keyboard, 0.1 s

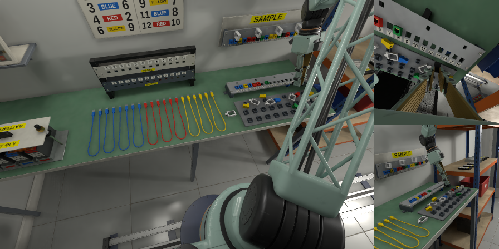R 624 647 709, 18 92 -36, 87 3 50, 15. Base. Camera 1579, 0 84 55, 100 0 0

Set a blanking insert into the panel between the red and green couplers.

> a1 r8 w3 q4 j1 x15
